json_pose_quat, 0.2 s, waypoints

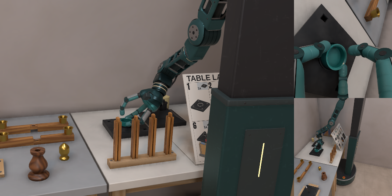R 352 268 815, 10 78 -62, 90 20 39, 44, tips 0 -35 152, 17 10 148, -31 18 152. Base. Camera -1012 539 1350, 92 -24 -31, -23 -97 5
{"arm": {"position": [0.352, 0.268, 0.815], "rotation": [0.193, -0.499, -0.749, -0.392], "gripper": 0.044, "thumb": [0.000, -0.035, 0.152], "index": [0.017, 0.010, 0.148], "middle": [-0.031, 0.018, 0.152]}, "base": [0.000, 0.000, 0.000]}

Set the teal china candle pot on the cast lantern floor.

{"arm": {"position": [0.352, 0.268, 0.813], "rotation": [0.192, -0.499, -0.749, -0.391], "gripper": 0.029, "thumb": [0.000, -0.023, 0.149], "index": [0.017, 0.010, 0.147], "middle": [-0.017, 0.010, 0.148]}}
